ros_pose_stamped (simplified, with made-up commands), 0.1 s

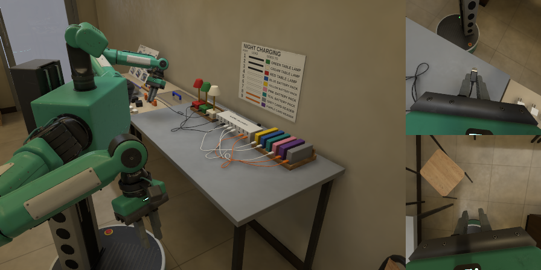R 427 -485 217, 21 -14 -97, -57 -82 0, 25. L 91 609 142, -26 -43 -87, -87 49 1, 15. Base. Camera 604 -952 723, -12 88 -45, 99 13 1
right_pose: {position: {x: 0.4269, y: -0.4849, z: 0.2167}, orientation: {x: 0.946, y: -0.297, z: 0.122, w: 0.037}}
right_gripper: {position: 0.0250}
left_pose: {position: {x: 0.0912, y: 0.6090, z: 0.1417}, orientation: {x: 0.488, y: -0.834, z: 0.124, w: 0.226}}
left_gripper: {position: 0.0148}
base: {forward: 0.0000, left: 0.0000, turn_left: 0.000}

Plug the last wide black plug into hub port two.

right_pose: {position: {x: 0.4264, y: -0.4845, z: 0.2169}, orientation: {x: 0.946, y: -0.297, z: 0.122, w: 0.037}}
left_pose: {position: {x: 0.1158, y: 0.6096, z: 0.1903}, orientation: {x: 0.609, y: -0.750, z: 0.157, w: 0.205}}
left_gripper: {position: 0.0000}
